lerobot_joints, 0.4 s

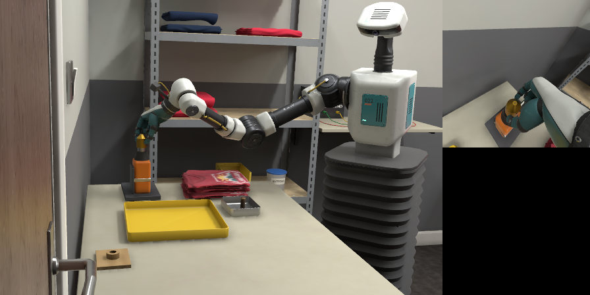R joints 47 44 71 -3 -94 90, 509 -675 199, 39 -13 -91, -31 -95 1, 26, tips 14 18 124, 14 75 125, 7 44 64, -10 42 57, -22 41 51. Torso joints 290. Base. Camera 1871 411 539, -85 -48 -20, -50 86 4
{"j1.pos": 46.6, "j2.pos": 44.0, "j3.pos": 70.9, "j4.pos": -3.4, "j5.pos": -93.9, "j6.pos": 90.4, "grip.pos": 27, "thumb_x.pos": 14.4, "thumb_y.pos": 18.3, "thumb_z.pos": 124.4, "index_x.pos": 14.4, "index_y.pos": 74.6, "index_z.pos": 125.1, "middle_x.pos": 6.8, "middle_y.pos": 44.4, "middle_z.pos": 63.9, "ring_x.pos": -9.8, "ring_y.pos": 42.4, "ring_z.pos": 57.2, "little_x.pos": -21.7, "little_y.pos": 40.8, "little_z.pos": 51.5, "t1.pos": 290.1, "forward.pos": 0.0, "left.pos": 0.0, "turn_left.pos": 0.0}

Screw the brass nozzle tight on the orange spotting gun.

{"j1.pos": 48.0, "j2.pos": 51.0, "j3.pos": 69.6, "j4.pos": 18.9, "j5.pos": -86.5, "j6.pos": 45.9, "grip.pos": 29, "thumb_x.pos": 15.5, "thumb_y.pos": 17.2, "thumb_z.pos": 124.4, "index_x.pos": 14.4, "index_y.pos": 76.2, "index_z.pos": 125.1, "middle_x.pos": 5.8, "middle_y.pos": 43.1, "middle_z.pos": 72.9, "ring_x.pos": -9.7, "ring_y.pos": 40.5, "ring_z.pos": 63.9, "little_x.pos": -20.8, "little_y.pos": 39.5, "little_z.pos": 58.1, "t1.pos": 290.1, "forward.pos": -0.2, "left.pos": -0.1, "turn_left.pos": 0.0}
